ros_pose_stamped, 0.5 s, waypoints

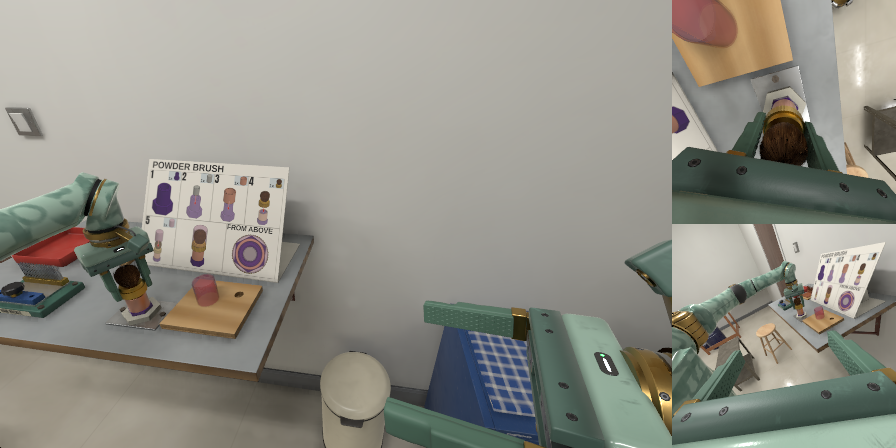R 343 13 1141, 12 97 -21, 98 -15 -14, 110. L 483 600 929, -1 0 -100, -95 31 1, 48. Base. Camera 177 30 1341, 83 29 -48, 33 -94 0
right_pose: {position: {x: 0.3425, y: 0.0130, z: 1.1406}, orientation: {x: -0.619, y: -0.473, z: -0.438, w: 0.448}}
right_gripper: {position: 0.1100}
left_pose: {position: {x: 0.4825, y: 0.6003, z: 0.9289}, orientation: {x: 0.589, y: -0.808, z: -0.002, w: 0.001}}
left_gripper: {position: 0.0483}
base: {forward: 0.0000, left: 0.0000, turn_left: 0.000}

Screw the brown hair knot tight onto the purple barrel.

right_pose: {position: {x: 0.3423, y: 0.0132, z: 1.1406}, orientation: {x: -0.619, y: -0.473, z: -0.439, w: 0.448}}
left_pose: {position: {x: 0.4822, y: 0.6013, z: 0.9292}, orientation: {x: 0.480, y: -0.877, z: -0.006, w: 0.003}}
left_gripper: {position: 0.0384}
base: {forward: 0.0001, left: -0.0001, turn_left: 0.000}
